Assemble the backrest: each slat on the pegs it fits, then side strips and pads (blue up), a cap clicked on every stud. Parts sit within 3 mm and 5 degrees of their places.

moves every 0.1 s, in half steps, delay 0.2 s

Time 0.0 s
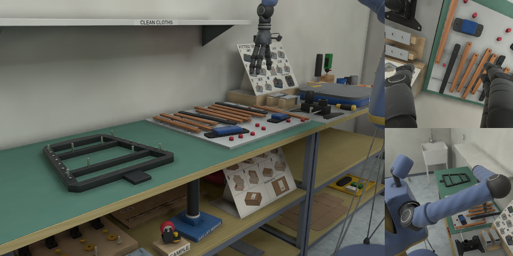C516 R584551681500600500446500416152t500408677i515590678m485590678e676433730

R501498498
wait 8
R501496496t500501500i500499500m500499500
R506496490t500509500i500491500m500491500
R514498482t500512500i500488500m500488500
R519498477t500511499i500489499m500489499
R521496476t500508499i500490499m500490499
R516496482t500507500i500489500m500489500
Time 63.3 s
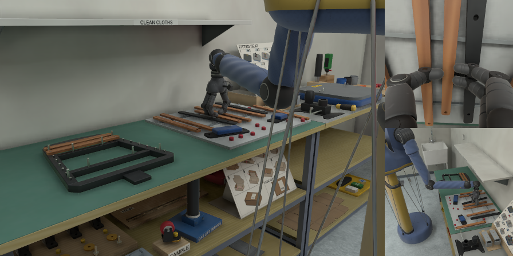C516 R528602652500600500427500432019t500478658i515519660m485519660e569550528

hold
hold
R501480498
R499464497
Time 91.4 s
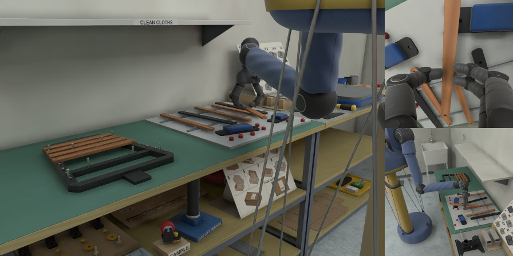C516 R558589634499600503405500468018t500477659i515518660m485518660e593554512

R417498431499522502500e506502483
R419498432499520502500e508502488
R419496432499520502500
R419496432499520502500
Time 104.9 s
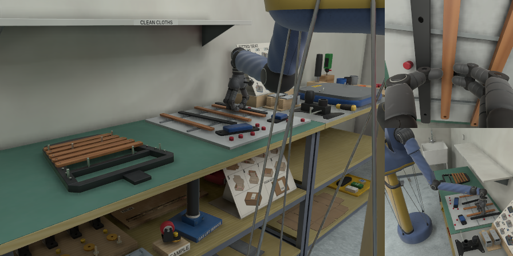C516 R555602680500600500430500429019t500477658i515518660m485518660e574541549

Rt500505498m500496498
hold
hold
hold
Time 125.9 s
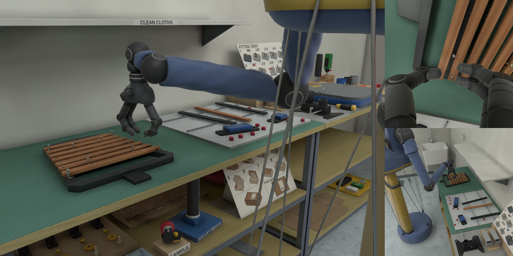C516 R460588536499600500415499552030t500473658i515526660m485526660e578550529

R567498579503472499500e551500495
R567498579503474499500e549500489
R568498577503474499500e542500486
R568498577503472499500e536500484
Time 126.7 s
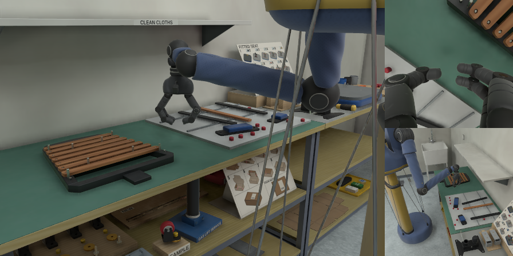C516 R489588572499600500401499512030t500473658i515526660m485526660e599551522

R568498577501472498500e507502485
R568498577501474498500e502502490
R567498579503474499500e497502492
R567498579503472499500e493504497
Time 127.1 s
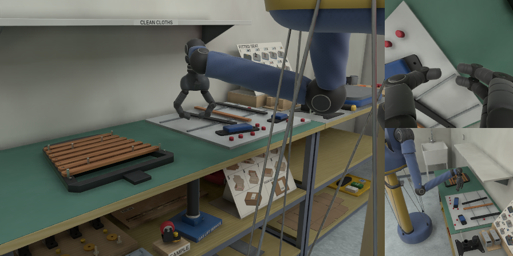C516 R504588590499600499400499491030t500473658i515525660m485526660e602552518

R567498579503472499500
R567498579503472499500
R567496579501474498500
R567498579502474496500e483496518
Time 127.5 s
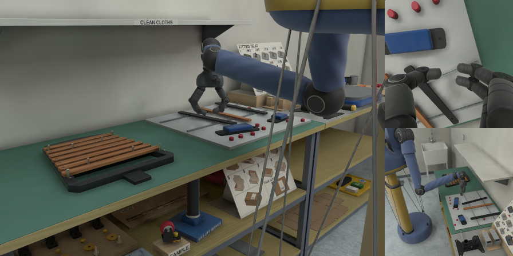C516 R519588608499600499404498470030t500473658i515525660m485526660e600553516

R567498579503472497500e483496523
R567498579503472499500e478496525
R562498575503474499500e476494529
R558496571503476499500e477492531
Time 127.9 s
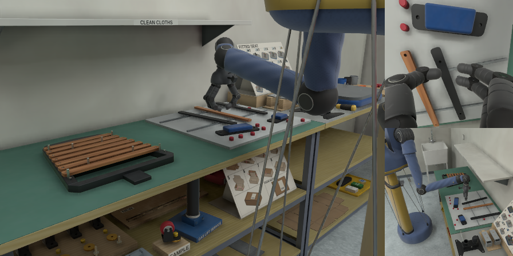C516 R535589626499600499413499451030t500473658i515525660m485526660e596552518

R551496561501480498500
R543496551501484498500
R533498537503486499500
R520496523503490499500
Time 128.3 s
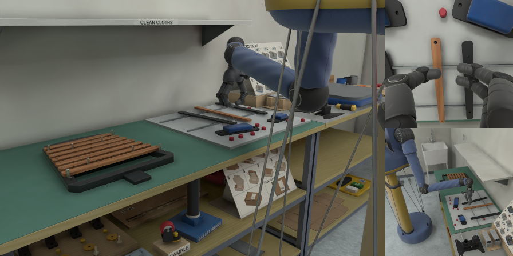C516 R547588641499600499423499437030t500473658i515525660m485526660e591551524

R510496511
hold
R503498499
hold
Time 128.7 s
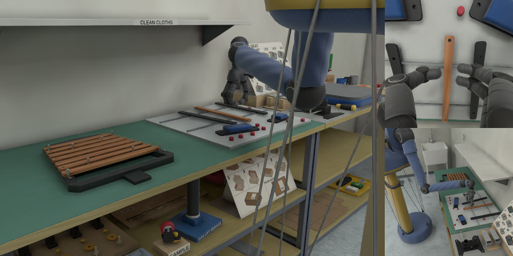C516 R551588646500600499426499432030t500473658i515525660m485526660e590550527

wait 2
R493500506
R484504517
R471512529
R462516540
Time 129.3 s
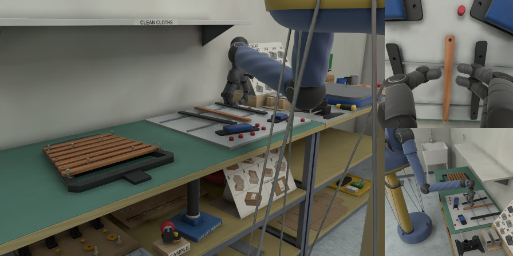C516 R551589647500600500426500432030t500473658i515525660m485526660e589550527

R457518546
R454520547502498501500
R458520542
R466518535
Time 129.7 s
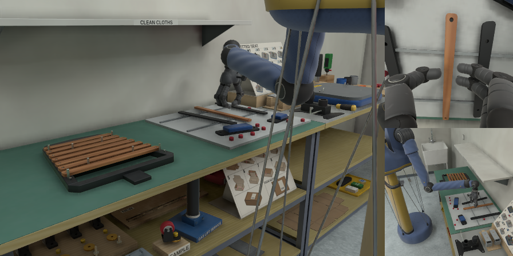C516 R541594657500600499426499432030t500473658i515525660m485526660e578547537

R479518521
R489518510
R497516503
R501514498
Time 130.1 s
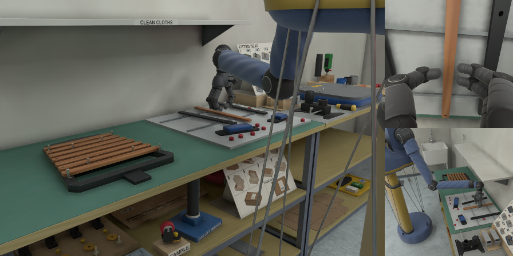C516 R535598663500600499427499432030t500473658i515525660m485526660e573545541

R501506498
hold
hold
hold
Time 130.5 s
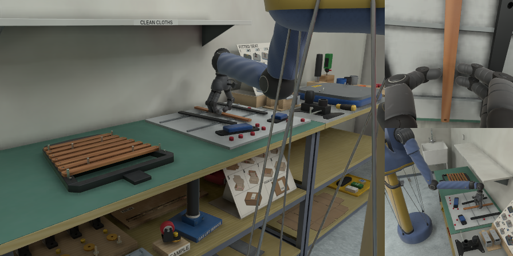C516 R534602664500600500427500432030t500473658i515525660m485526660e571545541

Rt500504500i500495500m500495500
hold
Rt500504500i500495500m500495500
Rt500503500i500495500m500495500
Rt500503500i500495500m500495500
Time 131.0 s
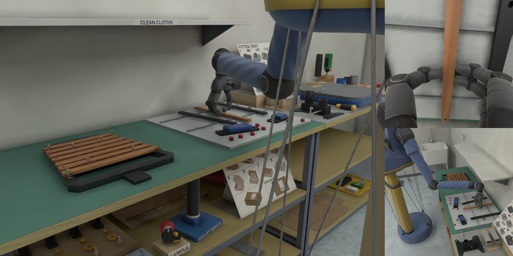C516 R534602664500600500427500432023t500476658i515522660m485522660e571545541

Rt500503500i500495500m500495500
Rt500500499i500499499m500499499
Rt500502498i500498498m500498498
Rt500504497i500497498m500497498
Rt500504498
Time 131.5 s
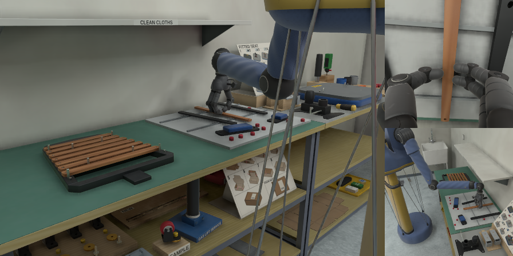C516 R534602664500600500427500432018t500478659i515518661m485518661e571545541

Rt500505498i500496499m500496499
R502494496
hold
R501494498i500496498m500496498
hold
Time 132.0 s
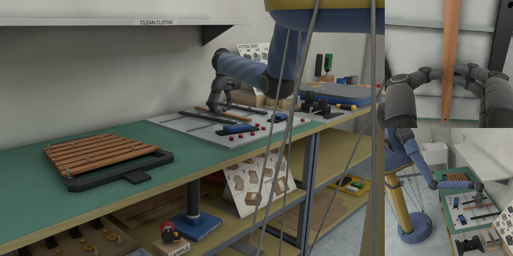C516 R534602664500600500427500432018t500478659i515518661m485518661e571545540

hold
hold
R501480498
R500464496
R494450484500504500500
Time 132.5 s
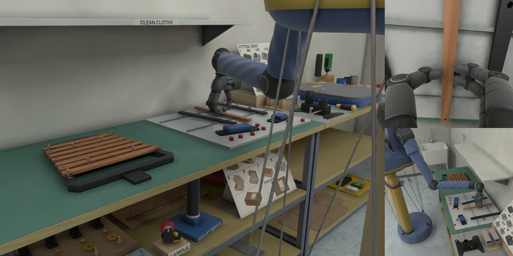C516 R534601664500600500427500432018t500478659i515518660m485518660e571545541

R487444470500508500500e522500506
R474454446500514500500e525506494
R460474424499522502500e522512477
R452488412499524502500
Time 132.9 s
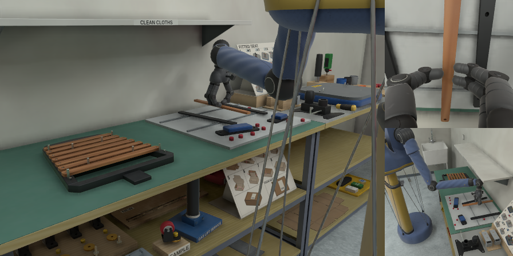C516 R532591660500600501424500435018t500478659i515518660m485518660e575545541

R452494408498526499500
R451498405497526501500
R450498407497526501500
R450498407497526501500e521506479
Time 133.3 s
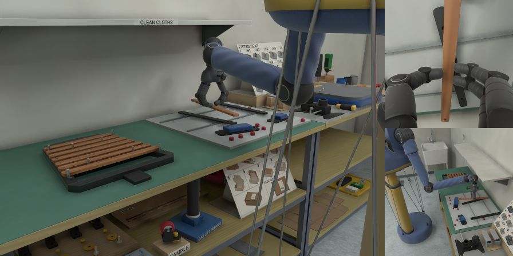C516 R520589638500600501412500452018t500478659i515518660m485518660e584549531

R450498407499526502500e524504482
R450498407499526502500
R451498405497526501500
R451498405497526501500
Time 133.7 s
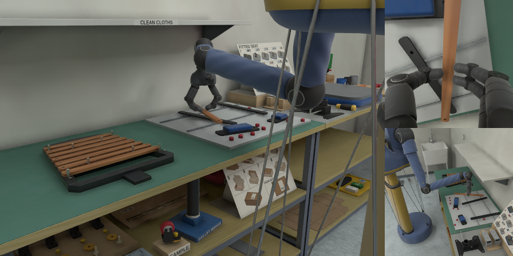C516 R510589621500600501405500468018t500478659i515518660m485518660e590550528

R449498406497526501500e511500496
R449496406497526501500e508498502
R450496407497526501500e504500502
R450496407499526502500e499500502
